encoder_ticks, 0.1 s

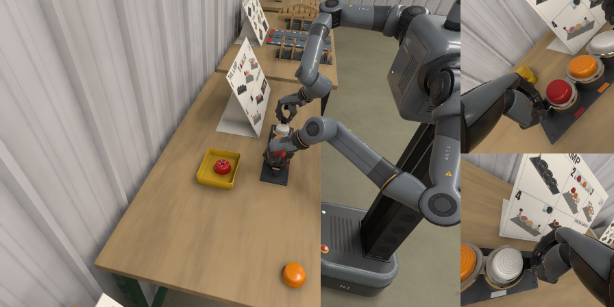R joints 81 40 -93 108 -131 88 -56, 469 -50 74, 1 1 -100, 84 -54 0, 16, tips 13 31 122, 25 63 124, 6 63 124, -13 40 61. L joints -4 53 -27 131 20 -65 38, 468 219 73, 0 1 -100, -98 20 0, 16, tips 21 -31 123, 25 -63 124, 6 -64 124, -13 -40 61. Torso joints 704. Base. Camera 488 960 767, 15 -72 -68, -97 -23 3
2969,2508,985,3273,554,3046,1412,16,13,31,122,25,63,124,6,63,124,-13,40,61,2001,2646,1740,3538,2280,1313,2483,16,21,-31,123,25,-63,124,6,-64,124,-13,-40,61,704,0,0,2048

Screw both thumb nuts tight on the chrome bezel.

2943,2449,1025,3181,623,3158,1539,1,21,54,114,24,52,121,6,52,119,-13,40,59,2029,2750,1754,3525,2502,1434,2257,0,21,-58,111,24,-51,119,6,-51,118,-13,-40,59,704,0,0,2048
